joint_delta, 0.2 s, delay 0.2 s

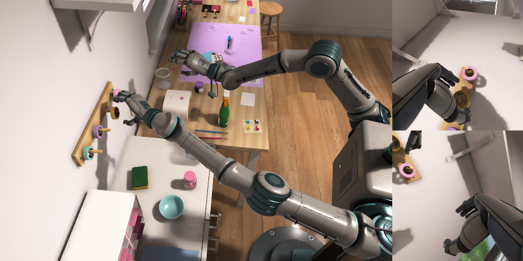R joints 138 -1 -9 86 -18 55 -25, 784 -270 343, 86 -25 -45, 50 24 83, 66, tips 15 7 122, 21 88 123, 4 88 123, -12 89 120, -28 89 104. L joints 102 3 67 32 -121 -10 25, 874 16 335, 82 10 -57, -48 65 -59, 63, tips 15 -9 122, 21 -87 123, 4 -87 123, -12 -88 120, -28 -89 104. Torso joints 785. Camera 423 567 1027, 21 -61 -77, -95 -32 0

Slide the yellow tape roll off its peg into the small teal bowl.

R500500500500500500500501t500500500i500500500r500500500l500500500 L488520524535313517476500t500500500i500500500m500500500r500500500
